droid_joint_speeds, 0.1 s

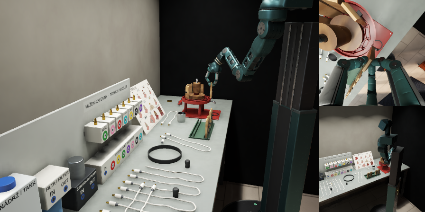R joints 89 32 88 37 -94 132, 163 -497 234, 7 -3 -100, -87 48 -7, 6, tips 0 -19 153, 7 4 148, -7 4 148. Torso joints 841. Base. Camera 926 1255 637, -20 -94 -29, -98 21 -1

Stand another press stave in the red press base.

[-0.18, 0.15, -0.30, -0.13, 0.25, 0.09, 1.00, 0.000, 0.000, 0.000, 0.000, 0.000, 0.000, 0.000, 0.000, 0.000, 0.000, 0.000, 0.000, 0.00]
